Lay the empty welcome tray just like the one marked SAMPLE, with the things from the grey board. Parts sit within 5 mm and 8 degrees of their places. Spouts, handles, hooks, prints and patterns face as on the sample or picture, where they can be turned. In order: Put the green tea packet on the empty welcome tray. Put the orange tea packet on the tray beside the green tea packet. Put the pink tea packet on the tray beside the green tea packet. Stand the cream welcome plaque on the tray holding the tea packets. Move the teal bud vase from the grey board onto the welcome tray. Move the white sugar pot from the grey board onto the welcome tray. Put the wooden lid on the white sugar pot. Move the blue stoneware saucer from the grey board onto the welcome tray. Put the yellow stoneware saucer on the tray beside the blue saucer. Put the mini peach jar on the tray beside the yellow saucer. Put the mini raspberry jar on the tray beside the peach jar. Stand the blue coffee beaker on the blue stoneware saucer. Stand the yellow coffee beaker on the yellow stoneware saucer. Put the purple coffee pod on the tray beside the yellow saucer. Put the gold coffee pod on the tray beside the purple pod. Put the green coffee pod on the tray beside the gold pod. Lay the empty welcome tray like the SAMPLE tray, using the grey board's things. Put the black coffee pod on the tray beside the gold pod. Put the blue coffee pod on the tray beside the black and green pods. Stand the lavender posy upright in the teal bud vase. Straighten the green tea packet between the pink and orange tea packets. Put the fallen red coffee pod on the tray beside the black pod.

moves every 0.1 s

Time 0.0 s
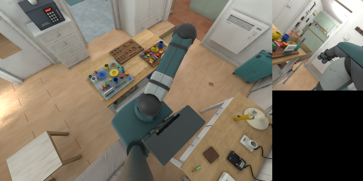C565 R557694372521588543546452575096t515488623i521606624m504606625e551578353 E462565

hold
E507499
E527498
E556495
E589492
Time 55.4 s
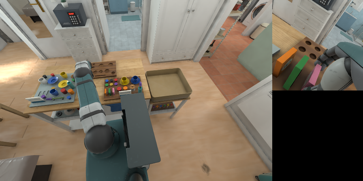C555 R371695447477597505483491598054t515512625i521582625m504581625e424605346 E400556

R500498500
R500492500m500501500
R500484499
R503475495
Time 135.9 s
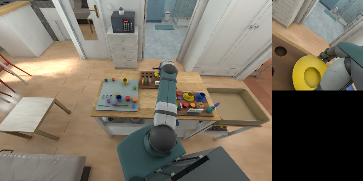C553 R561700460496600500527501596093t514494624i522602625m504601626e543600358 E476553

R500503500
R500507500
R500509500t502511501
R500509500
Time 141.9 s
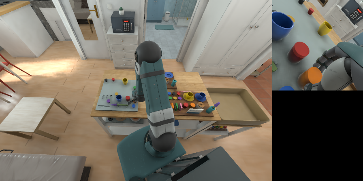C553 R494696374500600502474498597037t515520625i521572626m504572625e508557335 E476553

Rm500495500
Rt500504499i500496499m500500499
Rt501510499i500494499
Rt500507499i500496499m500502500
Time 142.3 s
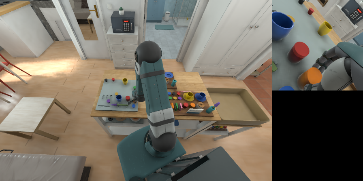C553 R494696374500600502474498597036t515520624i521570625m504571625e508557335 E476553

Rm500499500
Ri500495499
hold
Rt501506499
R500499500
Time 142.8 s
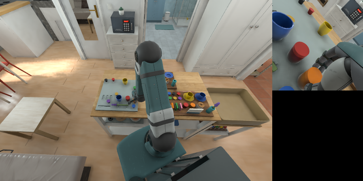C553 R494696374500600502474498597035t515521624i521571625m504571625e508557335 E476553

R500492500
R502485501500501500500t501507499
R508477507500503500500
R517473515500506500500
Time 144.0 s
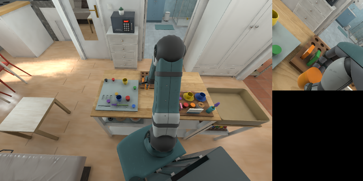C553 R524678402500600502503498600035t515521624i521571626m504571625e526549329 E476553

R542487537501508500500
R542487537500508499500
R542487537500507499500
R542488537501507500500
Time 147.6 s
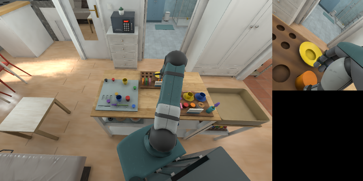C553 R560690435501600503524497597045t515517625i521577626m504576626e542574348 E476553

R478465485500497500500
R466475477499495500500
R457488471499493500500
R454497469499492500500
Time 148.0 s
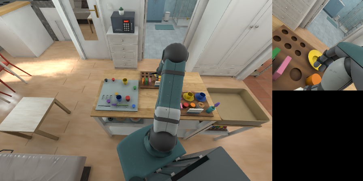C553 R546681425501600503517497599046t515516625i521577626m504577626e536562341 E476553

R453502469499492500500
R453502469500492500500
R453502469500492500500
R452502468499491500500
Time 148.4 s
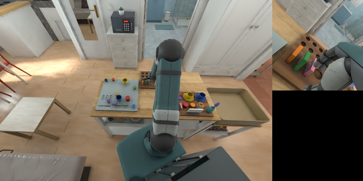C553 R528682412500600503505497600046t515516625i521577626m504577626e528555336 E476553

R452502469499490500500
R452502469499490500500
R452503469499490501500
R452502469500489501500
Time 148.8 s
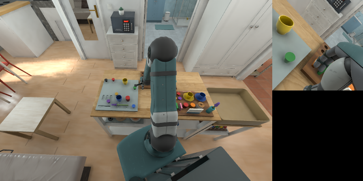C553 R509682400500600502491498600046t515516625i521577626m504577626e520552332 E476553

R452502469500488500500
R452502468500488500500
R452502468499488501500
R452503469499488501500
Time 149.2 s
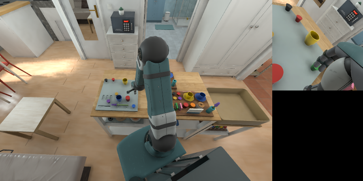C553 R490683387500600502474498596046t515516625i521577626m504577626e511550328 E476553

R456506472499488500500
R462511475500489500500
R475515484500493500500
R487517492
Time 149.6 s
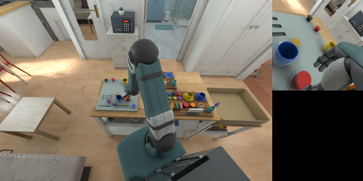C553 R478688379500600502462498592046t515516625i521577626m504577626e503551328 E476553

R495511498
hold
R499500499500500500500
hold
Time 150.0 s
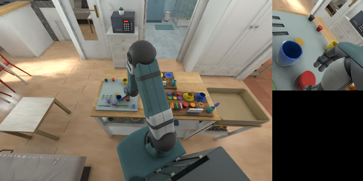C553 R477690378499600502461498592046t515516625i521577626m504577626e502553330 E476553

hold
hold
R500506500
R500513500
R500517501
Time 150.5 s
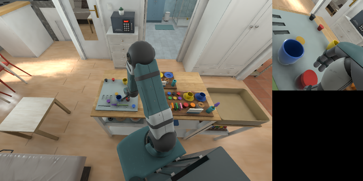C553 R477692378499600502461498592046t515516625i521577626m504577626e501555331 E476553

R500515501
R501509500
hold
hold
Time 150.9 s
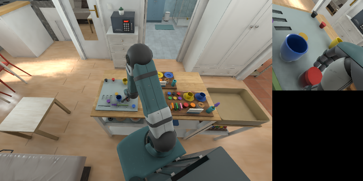C553 R477697378499600502461498592046t515516625i521577626m504577626e500559334 E476553

Rt500506500i500494500m500494500
hold
Rt500506500i500494500m500494500
Rt500505500i500494500m500494500
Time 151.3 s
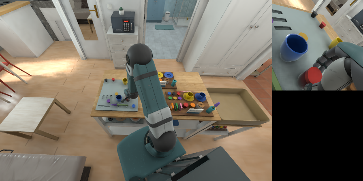C553 R477697378499600502461498592036t515521625i521572626m504572626e500558334 E476553

Rt500500499i500499500m500494500
Rt501504499i500497499m500499499
Rt501509498i500495499m500499499
Rt501511498i500495499
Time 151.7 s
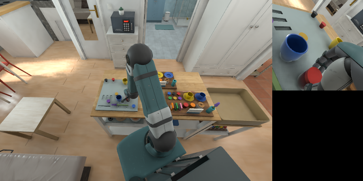C553 R477697378499600502461498592035t515520624i521571626m504570626e500558334 E476553

Rm500498499
Ri500494499m500497499
Rt500509499
hold
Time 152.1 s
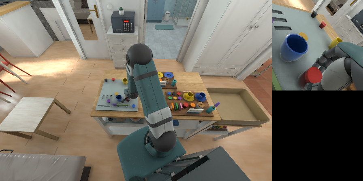C553 R477697378499600502461498592035t515521624i521571626m504571625e500558334 E476553

hold
R500492500
R502484501500501500500
R509476507500503500500
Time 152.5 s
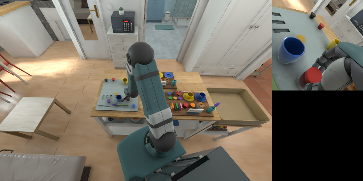C553 R478694378499600502462498592034t515521625i522571626m504571625e501556332 E476553

R519474516500506500500
R530479526500509500500
R539486533500512500500
R544490537500513500500
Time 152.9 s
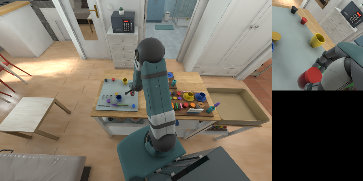C553 R490685389499600502475498597034t515521625i522571626m504571625e509551329 E476553

R546490538501512500500
R546490537501512500500
R546491537501511500500
R546491537500511500500
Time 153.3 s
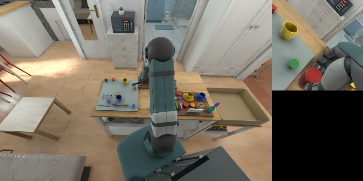C553 R508681405499600502491498600034t515521625i522571626m504571625e518552332 E476553

R546491537500510500500
R546490536501509499500
R546490536501509499500
R546491536500509500500
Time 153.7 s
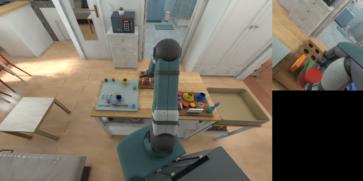C553 R524678417500600502503498600034t515521625i522571626m504571625e525555335 E476553

R546493537501508500500
R544502535501507500500
R541514532501507500500
R531530524501505500500
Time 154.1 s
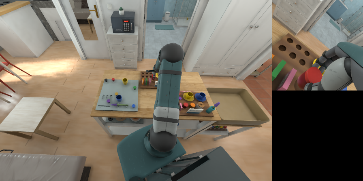C553 R543680433500600503515497599034t515521625i522571626m504571625e533562342 E476553

R519540515
R508536506
R503526501500500500500
R501513499
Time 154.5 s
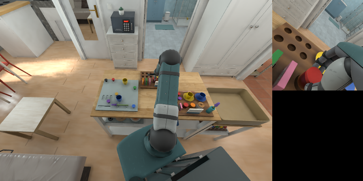C553 R546692436500600503516497599034t515521625i522571626m504571625e536573349 E476553

hold
R500500500501500500500
hold
hold
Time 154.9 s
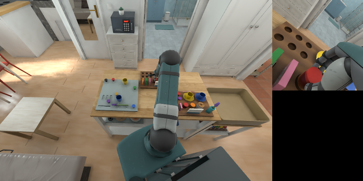C553 R546694436500600503517497599034t515521625i522571626m504571625e536574349 E476553

R500501500500501501500
R500502501
R500505501500501501500
R500507500
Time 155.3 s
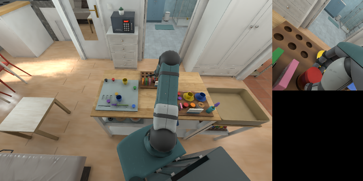C553 R546695436499600503518497598034t515521625i522571626m504571625e536575350 E476553

R500509500
R500508500
R500505500
R500502499
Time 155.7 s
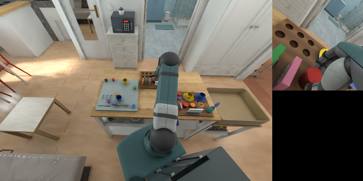C553 R546698436499600503518497598034t515521625i522571626m504571625e536577351 E476553

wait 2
Rt501507499i499495499m501498499
Rt500502500i500498500m500499500
Rt500499500i500501500m500501500
Rt500497500i500503500m500503500
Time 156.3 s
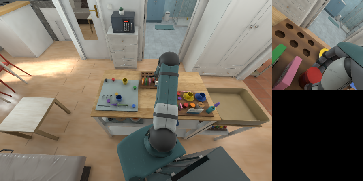C553 R546698436499600503518497598037t515520625i521572626m504572626e536577351 E476553

Rt500495500i500505500m500505500
Ri500506500m500505500
Rt500498500i500503500m500503500
hold
R500499500
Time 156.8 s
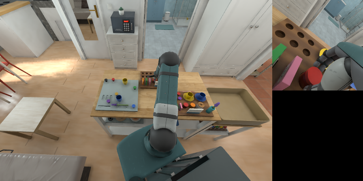C553 R546698436499600503518497598046t515516625i521577626m504577626e536577351 E476553

R500491500
R499482499
R492471495499499500500t501501500
R483466489499497500500t501496500i500504500m500505500
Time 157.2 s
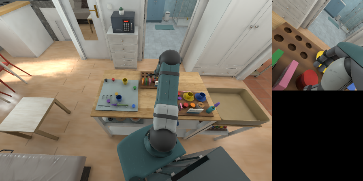C553 R545692435499600503518497598045t515517625i521577626m504577625e535572348 E476553

R469474480500495500500t500493500i500507500m500508500
R457488471500492500500
R450498467500491500500
R449501467499490500500m500501500
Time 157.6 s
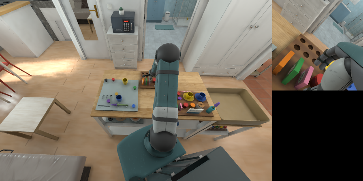C553 R530685425499600503508497600059t515510625i521584626m504584625e528562342 E476553

R449502467499490500500
R448502466499489500500
R447502466500489500500
R447502466500488500500
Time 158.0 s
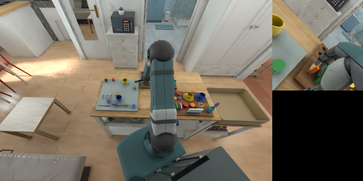C553 R510685411499600503493497600060t515510625i521584626m504584625e519557337 E476553

R448503466499488500500
R448502466499488500500
R447502466499487500500
R447502466500487500500
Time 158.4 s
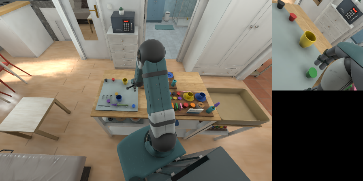C553 R489686398499600502476498597060t515510625i521584626m504584625e509554333 E476553

R447502466500486500500
R448502466500486500500
R449502467500486500500
R452502469499487500500
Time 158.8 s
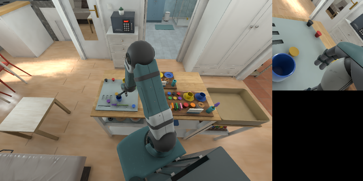C553 R469687384499600502457498590060t515510625i521584626m504584625e499553329 E476553

R462501475499490500500
R473500483500493501500
R486500491500497501500
R494500496
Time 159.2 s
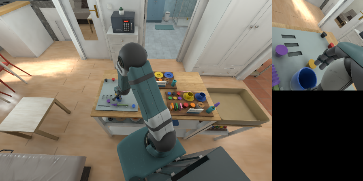C553 R458687377499600502448498585060t515510625i521584626m504584625e494553326 E476553

hold
hold
R499507500
R499515500
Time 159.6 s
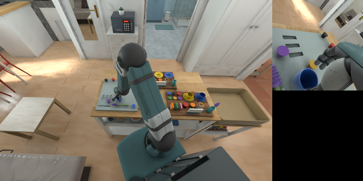C553 R457688377499600502448498585060t515510625i521584626m504584625e493554326 E476553

R500519500
R500516500
R501509500
hold
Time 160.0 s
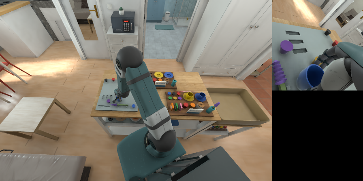C553 R457694377499600502448498585060t515510625i521584626m504584625e491559330 E476553

hold
R500500500t500504500i500496500m500495500
hold
Rt500505500m500495500
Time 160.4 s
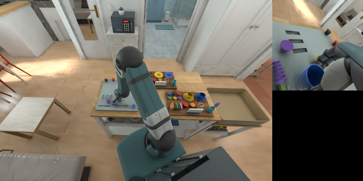C553 R457694377499600502448498585052t515513625i521580626m504580626e491559330 E476553

Rt500504500i500495500m500495500
Rt500504500i500494500m500495500
Rt500499500m500500499
Rt500503499i500499499m500499499
Rt501508499i499497499m500498499
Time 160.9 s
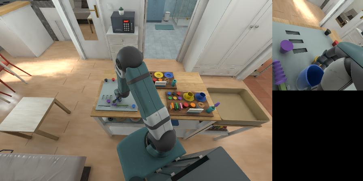C553 R457694377499600502448498585050t515512625i522577626m504578625e491559330 E476553

Rt501510499m500497500
Ri500495500
Rm500496499
Ri500494499m500496499
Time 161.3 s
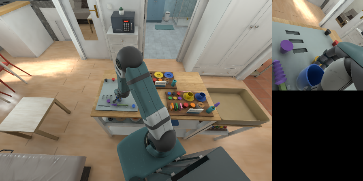C553 R457694377499600502448498585048t515515624i521578626m504578625e491559330 E476553

hold
R500499500
R500492500
R501482500
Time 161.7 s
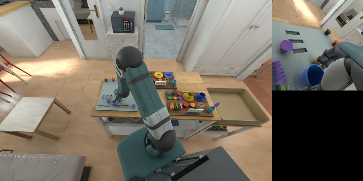C553 R457694377499600502448498585048t515514624i521577625m504577625e491558329 E476553

R507469504500502500500
R516461510500504500500
R530466519500508500500
R542478526500511500500
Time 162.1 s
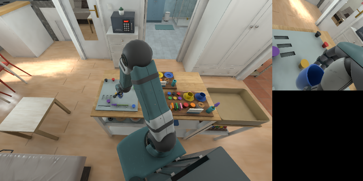C552 R463680381499600502453498588048t515514624i521577625m504577625e499549323 E476553

R549489531500513500500
R551495533500513500500
R553498533500513499500
R554499533500513499500
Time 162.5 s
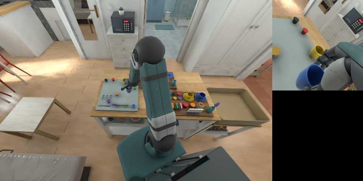C553 R480677391499600502468498595048t515514624i521577625m504577625e508548325 E476553

R554498533500513500500
R554498533500513500500
R553498533501512500500
R554498533501511499500t499508499i500495500
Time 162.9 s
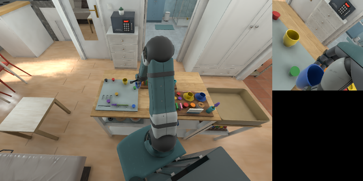C553 R501677404500600502486498599048t515514624i521577625m504577625e517550330 E476553

R554498532500511499500
R553498532500511500500
R553499532501510500500
R553498532501509499500
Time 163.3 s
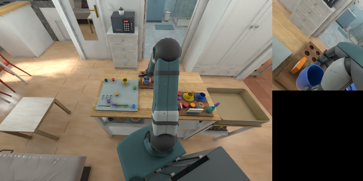C553 R524676419500600502503498600048t514514624i522577626m504577625e526554335 E476553

R553498532501509499500
R553498531500509500500
R552498531500509500500
R553497532501508500500
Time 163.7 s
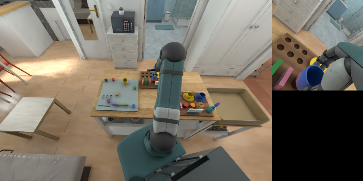C553 R545675432500600501515499599048t514514624i522577626m503577625e534561340 E476553

R552498532501507499500
R552498531501507499500
R552498531501507500500
R552498531501507500500
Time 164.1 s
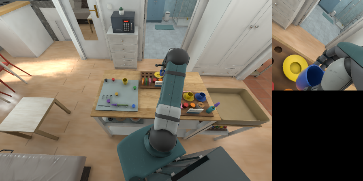C553 R566675445501600502526498597048t514514624i522577626m503577625e543571346 E476553

R551501531500506499500
R549506530500505499500
R540521525501504499500t501508499i499496499m501496499
R529534518501503500500
